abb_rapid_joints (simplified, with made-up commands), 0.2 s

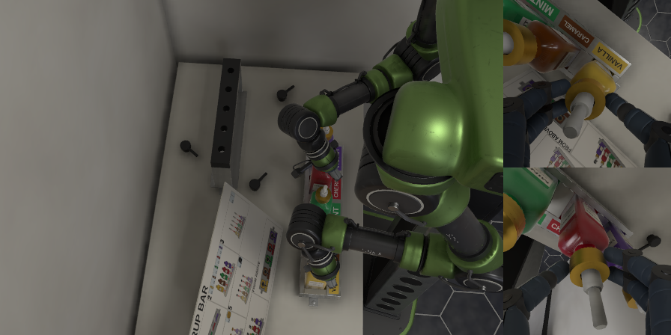R joints -48 -15 112 35 -112 98, 197 -32 190, -7 -28 -96, 82 -56 10, 35, tips 0 -27 146, 12 25 147, -12 26 147. L joints 2 -42 128 -19 -113 -55, 143 226 187, -1 -22 -98, -68 71 -15, 35, tips 0 27 146, 12 -25 147, -12 -25 147. Torso joints 837. Base. Camera 176 617 1548, 13 -39 -91, -96 -29 -1
T_ROB_R: MoveAbsJ [-47.8,-14.8,111.7,35.0,-112.3,97.6], v10, fine, tool0;
T_ROB_R: g_MoveTo 35.3;
T_ROB_R: Set_thumb [0.0,-26.7,145.7];
T_ROB_R: Set_index [11.5,25.3,146.7];
T_ROB_R: Set_middle [-11.5,26.2,146.7];
T_ROB_L: MoveAbsJ [1.5,-42.4,128.5,-19.1,-112.6,-55.0], v10, fine, tool0;
T_ROB_L: g_MoveTo 34.8;
T_ROB_L: Set_thumb [0.0,26.7,145.8];
T_ROB_L: Set_index [11.5,-25.4,147.1];
T_ROB_L: Set_middle [-11.5,-25.0,147.0];
Set_torso [837.4];
Set_base [0.0,0.0,0.0];

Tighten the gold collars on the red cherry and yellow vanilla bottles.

T_ROB_R: MoveAbsJ [-47.3,-15.0,111.8,35.4,-111.2,99.2], v10, fine, tool0;
T_ROB_R: g_MoveTo 16.3;
T_ROB_R: Set_thumb [0.0,-14.7,141.7];
T_ROB_R: Set_index [11.5,16.3,143.7];
T_ROB_R: Set_middle [-11.5,17.2,143.7];
T_ROB_L: MoveAbsJ [1.5,-42.3,128.4,-19.3,-112.4,-55.3], v10, fine, tool0;
T_ROB_L: g_MoveTo 17.3;
T_ROB_L: Set_thumb [0.0,12.7,141.8];
T_ROB_L: Set_index [11.5,-14.4,144.1];
T_ROB_L: Set_middle [-11.5,-15.0,144.0];
Set_base [0.2,-0.1,0.0];
